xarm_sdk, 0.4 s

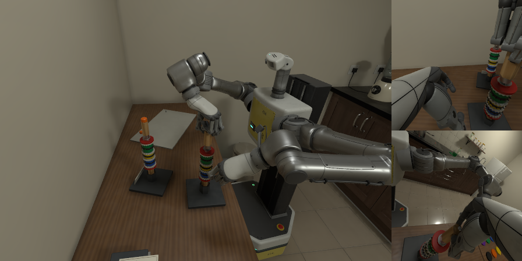R 497 251 323, 0 1 -100, -71 71 0, 12, tips 16 31 122, 18 71 124, 7 47 80, -11 44 71. L 479 374 230, 8 -49 -87, -99 -16 0, 32, tips 14 -17 123, 16 -84 124, 7 -47 80, -11 -43 71. Base. Camera 690 834 710, -21 -83 -52, -97 23 2
right.set_servo_cartesian([497.3, 250.9, 323.2, 179.8, 0.4, -135.1])
right.set_gripper_position(96)
right.move_thumb(16.5, 31.1, 122.0)
right.move_index(17.8, 70.6, 123.7)
right.move_middle(6.9, 47.4, 79.9)
right.move_ring(-10.5, 43.7, 71.5)
left.set_servo_cartesian([478.8, 374.0, 229.6, -180.0, -29.9, -80.9])
left.set_gripper_position(259)
left.move_thumb(14.2, -17.4, 122.9)
left.move_index(16.1, -83.5, 124.4)
left.move_middle(6.8, -46.9, 79.7)
left.move_ring(-10.7, -43.4, 70.9)
base.move(0.0, 0.0, 0.0)

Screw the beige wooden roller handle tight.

right.set_servo_cartesian([497.6, 250.3, 323.1, 180.0, 0.1, -154.8])
right.set_gripper_position(0)
right.move_thumb(17.5, 46.3, 117.0)
right.move_index(20.9, 56.1, 116.6)
right.move_middle(6.9, 47.4, 75.9)
right.move_ring(-10.5, 43.7, 68.5)
left.set_servo_cartesian([479.1, 372.6, 230.1, -180.0, -29.9, -80.9])
left.set_gripper_position(258)
left.move_thumb(14.2, -16.7, 123.1)
left.move_index(16.1, -84.0, 123.7)
left.move_middle(6.8, -46.7, 79.3)
left.move_ring(-10.7, -43.0, 70.7)
base.move(0.1, 0.0, 0.0)
